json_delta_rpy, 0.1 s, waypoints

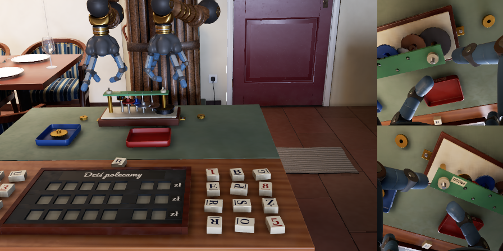R 482 -205 921, 0 -1 -100, 40 92 0, 44, tips 0 -36 167, 146 0 157, 0 28 163, -141 0 162. L 495 30 922, -1 1 -100, -44 90 1, 44, tips 0 36 167, 146 0 158, 0 -28 163, -146 0 157. Base. Camera 2003 87 1337, -93 1 -37, 3 100 -3

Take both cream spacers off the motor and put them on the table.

{"right": {"position": {"x": 0.8, "y": 5.0, "z": -7.7}, "rotation": {"roll": 0.3, "pitch": -0.2, "yaw": -0.3}, "grip": 0.18, "thumb": {"thumb_x": 0.0, "thumb_y": 8.4, "thumb_z": -4.0}, "index": {"index_x": -0.1, "index_y": 0.0, "index_z": 0.1}, "middle": {"middle_x": 0.0, "middle_y": -1.4, "middle_z": 0.1}, "ring": {"ring_x": -5.1, "ring_y": 0.0, "ring_z": -5.0}}, "left": {"position": {"x": -1.2, "y": -10.2, "z": -6.7}, "rotation": {"roll": -0.1, "pitch": -0.4, "yaw": -5.5}, "grip": 0.18, "thumb": {"thumb_x": 0.0, "thumb_y": -8.4, "thumb_z": -4.0}, "index": {"index_x": 0.3, "index_y": 0.0, "index_z": -0.1}, "middle": {"middle_x": 0.0, "middle_y": 1.8, "middle_z": 0.1}, "ring": {"ring_x": 0.0, "ring_y": 0.0, "ring_z": -0.4}}, "base": {"forward": 0.3, "left": 0.2, "turn_left": 0.0}}
